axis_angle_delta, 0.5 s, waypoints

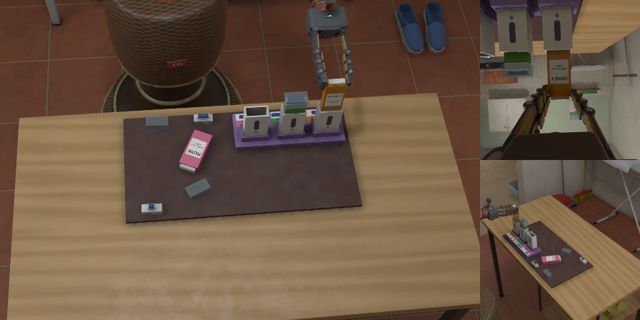R 588 324 1050, 98 -11 -19, 11 99 0, 48. Camera 1551 -171 2442, -49 14 -86, 21 98 4

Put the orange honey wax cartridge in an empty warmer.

position: 0.0 0.0 -5.5; rotation: 0.55 -0.07 -0.83 1.4; gripper: 3.7
